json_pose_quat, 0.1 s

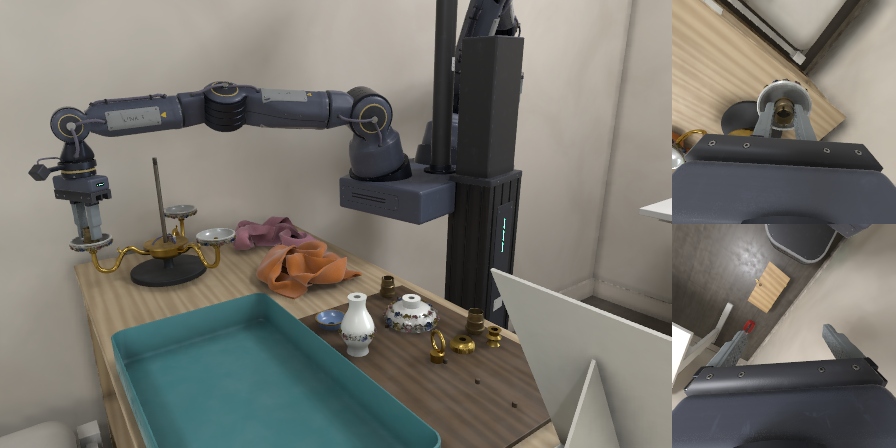R 43 -439 346, 0 0 -100, 87 50 0, 110. L 304 800 129, 0 0 -100, 94 34 0, 27. Base. Camera -748 1102 430, 68 -67 -29, -70 -71 -2
{"right": {"position": [0.043, -0.439, 0.346], "rotation": [0.000, 0.500, 0.866, 0.000], "gripper": 0.110}, "left": {"position": [0.304, 0.800, 0.129], "rotation": [0.001, -0.572, -0.820, -0.001], "gripper": 0.027}, "base": [0.000, 0.000, 0.000]}

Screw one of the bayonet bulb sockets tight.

{"left": {"position": [0.303, 0.799, 0.129], "rotation": [0.001, -0.721, -0.693, 0.000], "gripper": 0.001}}
